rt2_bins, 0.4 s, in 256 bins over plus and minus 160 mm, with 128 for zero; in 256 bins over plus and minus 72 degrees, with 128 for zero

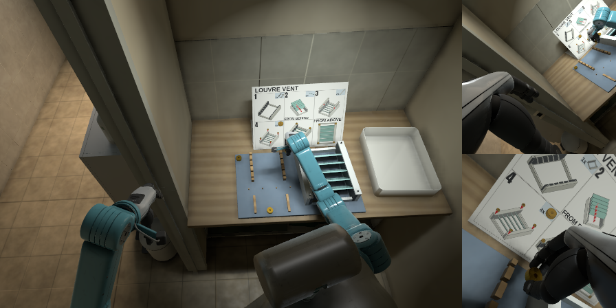R 611 -407 87, 0 0 -100, 78 -63 0, 18, tips 15 29 124, 22 62 125, 4 63 125. L 434 217 509, 0 0 -100, -82 57 0, 96, tips 15 12 123, 21 -106 124, 4 -106 125. Base. Camera 54 206 1216, 50 -29 -82, -55 -84 -4

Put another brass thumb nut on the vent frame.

0 110 90 167 128 128 154 245 128 128 128 128 128 128 128 127 127 128 128 128 128 128 128 0 128 128 128 128 128 128 128 128 128 128 128 128
